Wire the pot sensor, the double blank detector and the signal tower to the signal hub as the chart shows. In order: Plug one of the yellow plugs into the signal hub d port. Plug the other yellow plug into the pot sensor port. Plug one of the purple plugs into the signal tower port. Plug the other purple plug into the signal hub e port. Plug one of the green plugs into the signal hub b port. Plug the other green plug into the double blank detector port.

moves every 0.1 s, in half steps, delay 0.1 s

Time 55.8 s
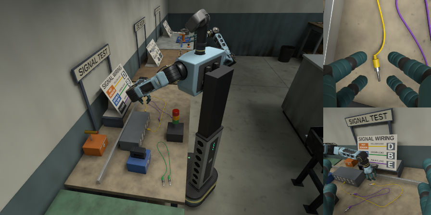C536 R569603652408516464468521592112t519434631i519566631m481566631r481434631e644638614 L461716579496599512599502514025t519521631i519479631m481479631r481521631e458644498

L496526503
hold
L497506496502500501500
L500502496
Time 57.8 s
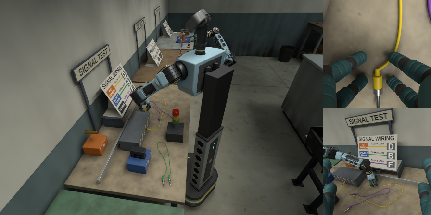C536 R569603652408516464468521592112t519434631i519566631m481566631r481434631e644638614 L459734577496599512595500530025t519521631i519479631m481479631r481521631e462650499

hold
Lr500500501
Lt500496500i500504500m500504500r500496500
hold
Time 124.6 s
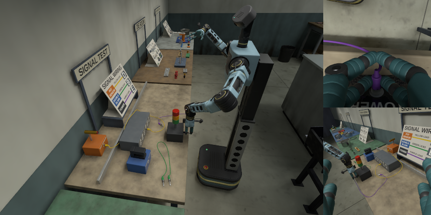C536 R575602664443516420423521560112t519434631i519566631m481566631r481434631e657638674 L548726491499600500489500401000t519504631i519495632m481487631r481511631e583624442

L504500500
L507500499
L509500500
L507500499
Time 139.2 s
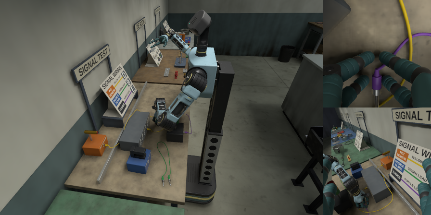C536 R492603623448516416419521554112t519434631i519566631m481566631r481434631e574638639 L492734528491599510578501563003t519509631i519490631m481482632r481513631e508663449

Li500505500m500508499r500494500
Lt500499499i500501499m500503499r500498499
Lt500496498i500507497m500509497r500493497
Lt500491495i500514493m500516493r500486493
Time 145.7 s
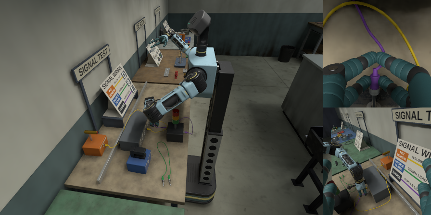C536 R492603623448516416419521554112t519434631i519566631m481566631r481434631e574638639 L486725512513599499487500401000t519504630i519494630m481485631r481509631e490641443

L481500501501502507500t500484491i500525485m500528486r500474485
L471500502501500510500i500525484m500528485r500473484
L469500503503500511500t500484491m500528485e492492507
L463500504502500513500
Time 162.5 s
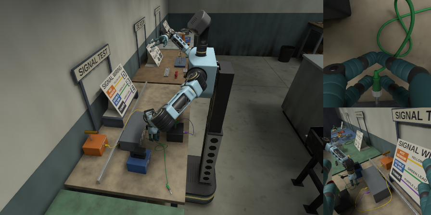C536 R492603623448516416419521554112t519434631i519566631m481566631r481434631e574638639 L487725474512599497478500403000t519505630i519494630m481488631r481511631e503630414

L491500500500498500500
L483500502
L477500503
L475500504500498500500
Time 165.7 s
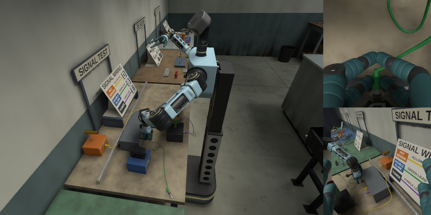C536 R492603623448516416419521554112t519434631i519566631m481566631r481434631e574638639 L475725476503600499479499402000t519504630i519494630m481488631r481510631e501631416

hold
hold
hold
hold
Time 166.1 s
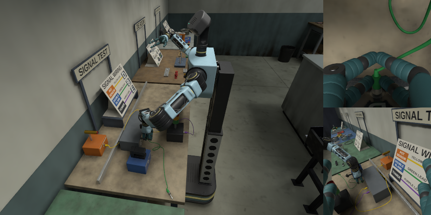C536 R492603623448516416419521554112t519434631i519566631m481566631r481434631e574638639 L475725476503600499479499402000t519504630i519494630m481488631r481510631e501631416

hold
hold
hold
hold
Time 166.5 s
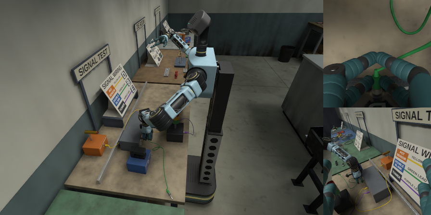C536 R492603623448516416419521554112t519434631i519566631m481566631r481434631e574638639 L475725476503600499479499402000t519504630i519494630m481488631r481510631e501631416

hold
hold
hold
hold
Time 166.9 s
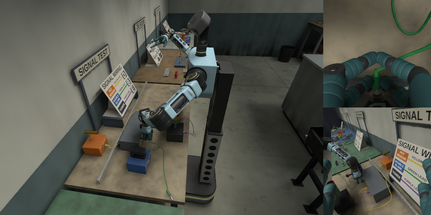C536 R492603623448516416419521554112t519434631i519566631m481566631r481434631e574638639 L475725476503600499479499402000t519504630i519494630m481488631r481510631e501631416

hold
hold
hold
hold
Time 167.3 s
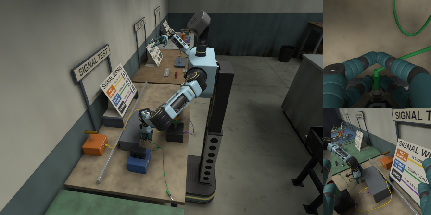C536 R492603623448516416419521554112t519434631i519566631m481566631r481434631e574638639 L475725476503600499479499402000t519504630i519494630m481488631r481510631e501631416

hold
hold
hold
hold
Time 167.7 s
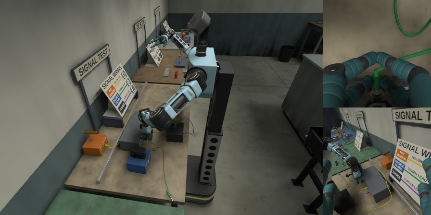C536 R492603623448516416419521554112t519434631i519566631m481566631r481434631e574638639 L475725476503600499479499402000t519504630i519494630m481488631r481510631e501631416

hold
hold
hold
hold
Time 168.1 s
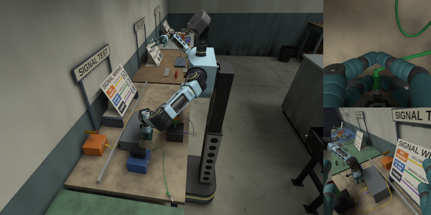C536 R492603623448516416419521554112t519434631i519566631m481566631r481434631e574638639 L475725476503600499479499402000t519504630i519494630m481488631r481510631e501631416

hold
hold
hold
hold
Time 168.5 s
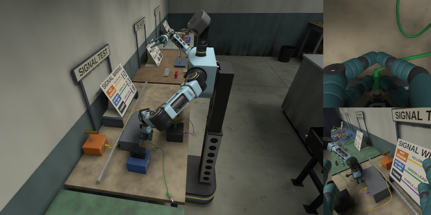C536 R492603623448516416419521554112t519434631i519566631m481566631r481434631e574638639 L475725476503600499479499402000t519504630i519494630m481488631r481510631e501631416

hold
hold
hold
hold
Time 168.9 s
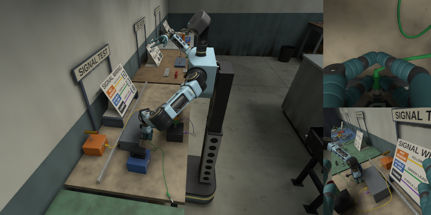C536 R492603623448516416419521554112t519434631i519566631m481566631r481434631e574638639 L475725476503600499479499402000t519504630i519494630m481488631r481510631e501631416

hold
hold
hold
hold
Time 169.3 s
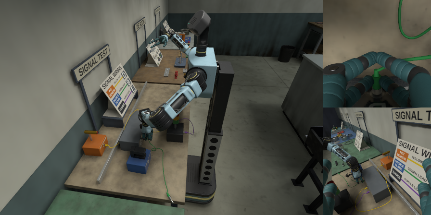C536 R492603623448516416419521554112t519434631i519566631m481566631r481434631e574638639 L475725476503600499479499402000t519504630i519494630m481488631r481510631e501631416

hold
hold
hold
hold
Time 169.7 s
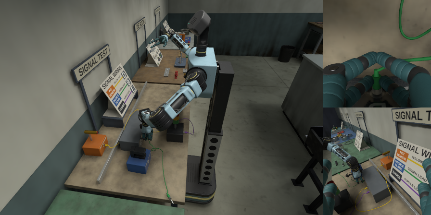C536 R492603623448516416419521554112t519434631i519566631m481566631r481434631e574638639 L475725476503600499479499402000t519504630i519494630m481488631r481510631e501631416

hold
hold
hold
hold
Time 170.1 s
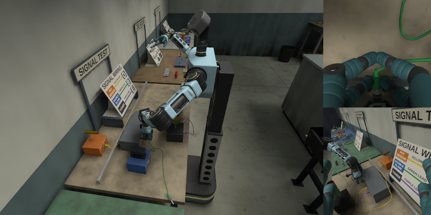C536 R492603623448516416419521554112t519434631i519566631m481566631r481434631e574638639 L475725476503600499479499402000t519504630i519494630m481488631r481510631e501631416

L501500498500500500500
hold
hold
hold
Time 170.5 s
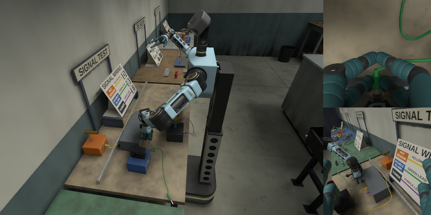C536 R492603623448516416419521554112t519434631i519566631m481566631r481434631e574638639 L475725476503600499479499402000t519504630i519494630m481488631r481510631e501631416

hold
Lt500486492i500523486m500526486r500475486
Lt500497497i500510493m500514493r500487493
Lt500511500i500492499m500498499r500504499
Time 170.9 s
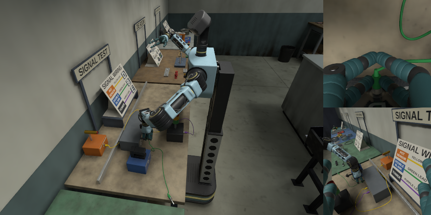C536 R492603623448516416419521554112t519434631i519566631m481566631r481434631e574638639 L475725476503600499479499402000t519504630i519494630m481488631r481510631e501631416

Lt500516501i500485501m500491500r500511500
Li500485502m500490500r500511501
hold
Lm500497500r500503500
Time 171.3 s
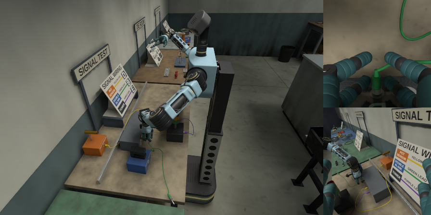C536 R492603623448516416419521554112t519434631i519566631m481566631r481434631e574638639 L475725476503600499479499402019t519519631i519484631m481482631r481518631e501631416

L503498499
hold
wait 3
L501502498500498500500
L501504498501496498500
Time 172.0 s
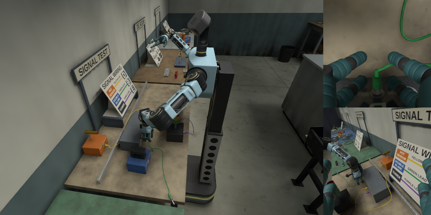C536 R492603623448516416419521554112t519434631i519566631m481566631r481434631e574638639 L475725476503600499479499402026t519521631i519479631m481478631r481521631e501631416

L500504500501494498500
L499504502502492497500
L497502501501492498500
hold
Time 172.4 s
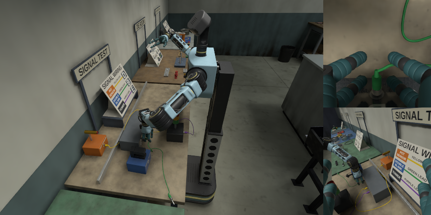C536 R492603623448516416419521554112t519434631i519566631m481566631r481434631e574638639 L475725476504600499482500402026t519521631i519479631m481478631r481521631e501632417

hold
hold
L503500499
Lt500496500i500505500m500504500r500496500
L503502499
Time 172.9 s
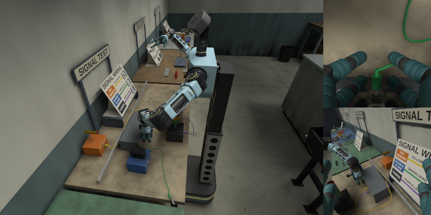C536 R492603623448516416419521554112t519434631i519566631m481566631r481434631e574638639 L474725476505600499484500401026t519521631i519479631m481478631r481521631e501632417

L503502499t500496500i500505500m500504500
Lt500496500i500505500m500504500r500496500
Lt500496500i500505500m500504500r500496500
Lt500496500i500505500m500504500r500496500
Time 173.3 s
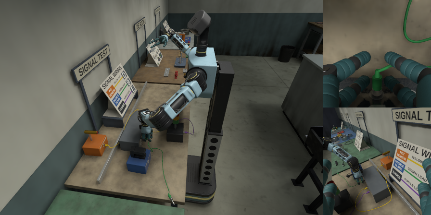C536 R492603623448516416419521554112t519434631i519566631m481566631r481434631e574638639 L474726476505600499484500401015t519516631i519485631m481483631r481517631e501632417

Lt500496500i500505500m500504500r500496500
Lt500496500i500505500m500504500r500496500
Lt500496500i500505500m500499500r500501500
Lt500496500i500505500m500499500
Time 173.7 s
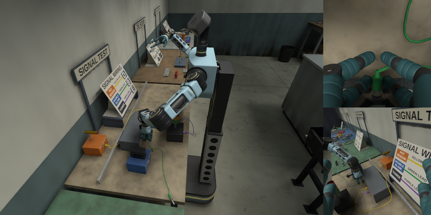C536 R492603623448516416419521554112t519434631i519566631m481566631r481434631e574638639 L474726476505600499484500401004t519511631i519491631m481486631r481514631e501632417

Lt500496500i500504500
Lt500496500
Lt500498499i500505498m500505499r500495499
Lt500497500i500502499m500504500r500497500
Lm500502500r500498500
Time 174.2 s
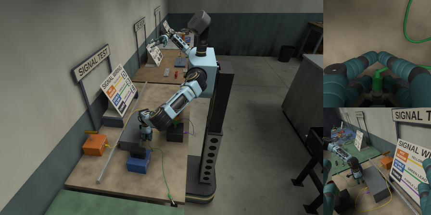C536 R492603623448516416419521554112t519434631i519566631m481566631r481434631e574638639 L474726476505600499484500401000t519507631i519494632m481487631r481514631e501632417

Lt500494497i500509496m500507497r500493497
Lt500490494i500517491m500515493r500485493
Lt500487492i500523487m500521489r500480490
Lt500487493m500520490
Lt500486493i500524486m500522489r500479490
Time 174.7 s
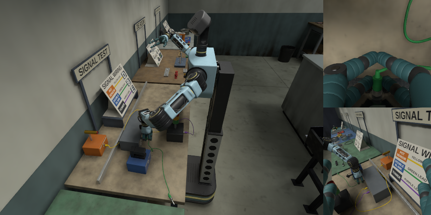C536 R492603623448516416419521554112t519434631i519566631m481566631r481434631e574638639 L474726476505600499484500401000t519505630i519495631m481488630r481513630e501632417

L498500499t500483491i500527483m500525486r500475487
L496500500i500528482m500526485r500474486
L491500500
L488500500
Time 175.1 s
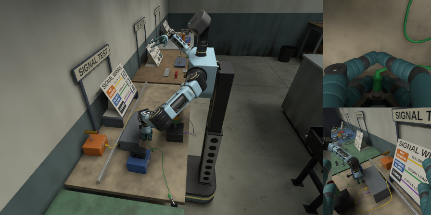C536 R492603623448516416419521554112t519434631i519566631m481566631r481434631e574638639 L474726476505600499484500401000t519505630i519495631m481489630r481513630e500632417

L486500501501500503500
L483500502
L484498500
hold
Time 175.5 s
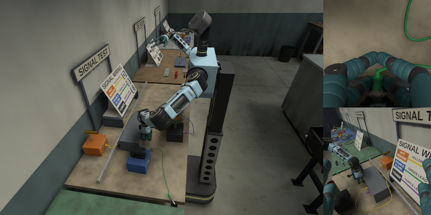C536 R492602623448516416419521554112t519434631i519566631m481566631r481434631e574638639 L474726477505600499484500401000t519505630i519495631m481489630r481513630e500632418

L487498499
hold
L494500499
L499500497
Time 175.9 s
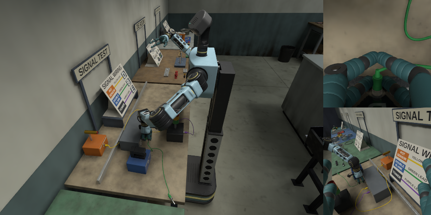C536 R493602623448516416419521554112t519434631i519566631m481566631r481434631e574638639 L473726477505600499484500401000t519505630i519495631m481489630r481513630e500632418

L504500497
L508500498
hold
hold
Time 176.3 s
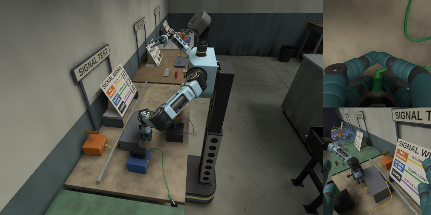C536 R492603623448516416419521554112t519434631i519566631m481566631r481434631e574638639 L474726477504600499484500401000t519505630i519495631m481489630r481513630e500632417

L506498497
hold
hold
hold
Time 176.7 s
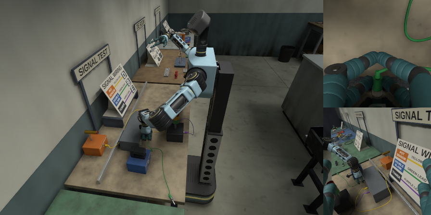C536 R492603623448516416419521554112t519434631i519566631m481566631r481434631e574638639 L474726476504600500484500401000t519505630i519495631m481489630r481513630e501632417

hold
hold
hold
hold
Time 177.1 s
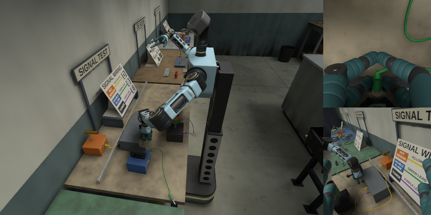C536 R492603623448516416419521554112t519434631i519566631m481566631r481434631e574638639 L474726476504600500484500401000t519505630i519495631m481489630r481513630e501632417

hold
hold
hold
hold
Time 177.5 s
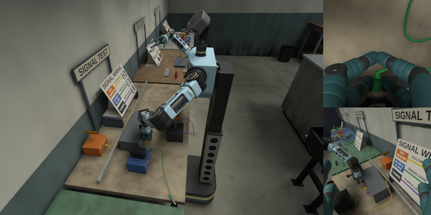C536 R492603623448516416419521554112t519434631i519566631m481566631r481434631e574638639 L474726476504600500484500401000t519505630i519495631m481489630r481513630e501632417

hold
hold
L503498499
hold
hold
hold
L504500497
L503500499
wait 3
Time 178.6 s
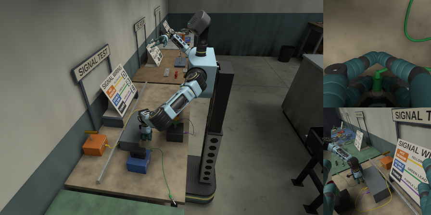C536 R492603623448516416419521554112t519434631i519566631m481566631r481434631e574638639 L474726477504600499484500401000t519505630i519495631m481489630r481513630e501632417

hold
hold
hold
hold
Li500527482m500525486
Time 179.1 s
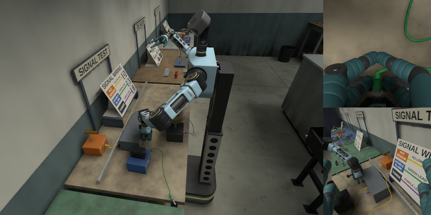C536 R492603623448516416419521554112t519434631i519566631m481566631r481434631e574638639 L474726477504600499484500401000t519505630i519495631m481489630r481513630e501632417

Lt500491494i500518489m500518491r500482491
Lt500505499i500499497m500503498r500496498
Lt500514501i500485500m500492501r500507501
Lt500514502i500484501m500490501r500509501
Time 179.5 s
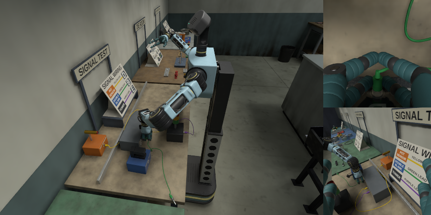C536 R492603623448516416419521554112t519434631i519566631m481566631r481434631e574638639 L474726477504600499484500401000t519509629i519495630m481488630r481514630e501632417

Lm500490501r500509501
Lt500504500m500495500r500504500
Li500497500
L501498498
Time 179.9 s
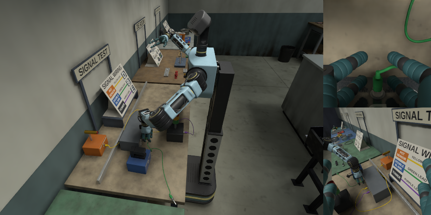C536 R492603623448516416419521554112t519434631i519566631m481566631r481434631e574638639 L474726477504600499484500401024t519521631i519480631m481478631r481522631e501632417

L505492496
L510482494
L517464494499498502500
L522448489499496502500
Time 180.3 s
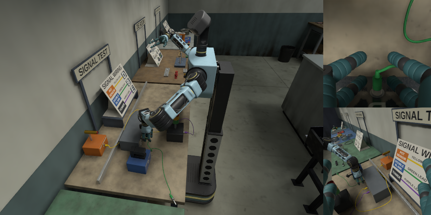C536 R492603623448516416419521554112t519434631i519566631m481566631r481434631e574638639 L475724476504600500484500401026t519521631i519479631m481478631r481521631e501632416

L529436477499488506500
L535432462500476512500
L542434439501460519500
L546442418501446526500
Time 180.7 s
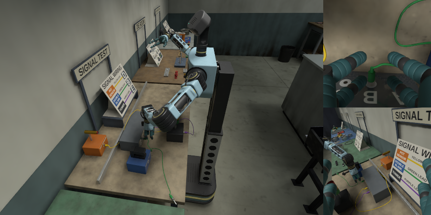C536 R492603623448516416419521554112t519434631i519566631m481566631r481434631e574638639 L479714473499600499492499400026t519521631i519479631m481478631r481521631e505627411

L549450401502434529500
L550458391505426528500
L552468380508420523500
L552476371512416516500
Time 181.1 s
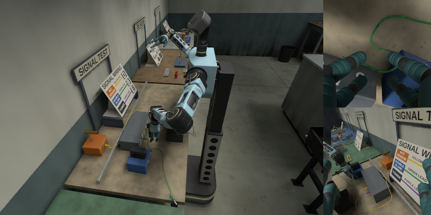C536 R492603623448516416419521554112t519434631i519566631m481566631r481434631e574638639 L486707458485599498527503404026t519521631i519479631m481478631r481521631e521619398

L552484364514414508500
L551490357513412501500e631420484
L550494354514410496500
L550496351515410494500
